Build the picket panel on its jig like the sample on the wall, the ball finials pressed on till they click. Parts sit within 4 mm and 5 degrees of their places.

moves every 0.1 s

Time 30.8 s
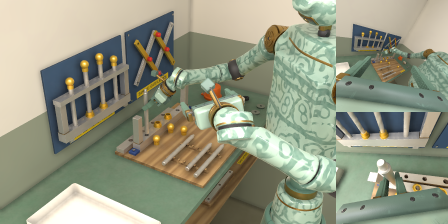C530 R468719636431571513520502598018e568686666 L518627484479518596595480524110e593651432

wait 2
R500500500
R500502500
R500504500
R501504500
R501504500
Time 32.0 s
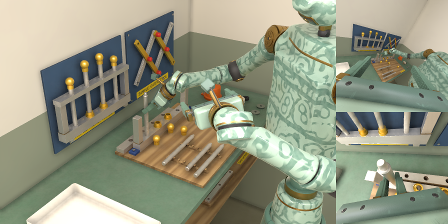C530 R468723636431571513520502598018e569687665 L518627484479518596595480524110e593651432

hold
hold
R500504500
R501509500
R501511500
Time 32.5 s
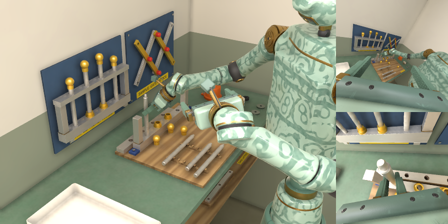C530 R468726636431571513521502598018e569688665 L518627484479518596595480524110e593651432

R501512500
R501511500
R501510500
R500506500
R500503500
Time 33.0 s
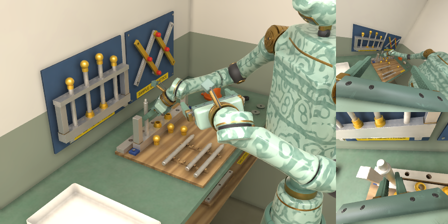C530 R467731636431571513521502598018e569689663 L518627484479518596595480524110e593651432

hold
hold
R501500500500500500522
hold
hold
hold
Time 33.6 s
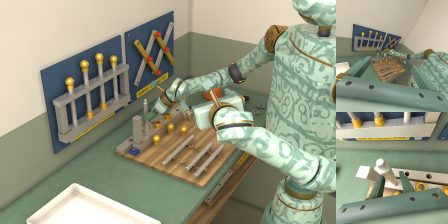C530 R468731636431571513521502598040e570689663 L518627484479518596595480524110e593651432

R504498499
R512496498e508503502
R519497496497503499500
R524500495492507497500
R525506495488511495500
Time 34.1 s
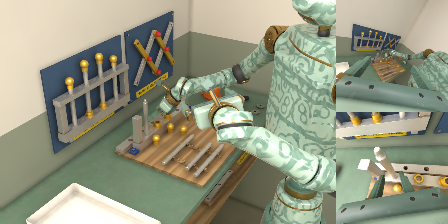C530 R475730635433573512525507596040e575691665 L518627484479518596595480524110e593651432

R526513494483515493500
R526516493480517491500
R526517494480518491500
R526517494479519491496
R527516493478519490500e518511490
